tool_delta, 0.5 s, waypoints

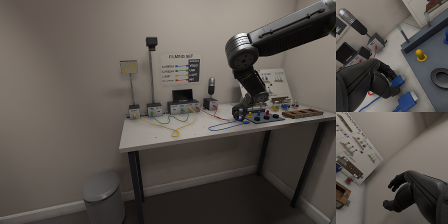R 998 198 751, 14 69 71, -2 -71 70, 30, tips 12 18 104, 20 61 105, 5 61 105, -8 33 56, -18 33 50. L 411 331 770, 0 100 0, 38 0 -92, 19, tips 12 -22 105, 20 -53 106, 5 -54 106, -8 -34 56, -18 -33 50. Base. Camera 1164, -1 33 94, 100 4 0

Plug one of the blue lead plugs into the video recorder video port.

R500500500t500500500i500500500m500500500r500500500l500500500 L500501501500500500482t503476492i498511495m499512495r500500496l501499496 B500500500
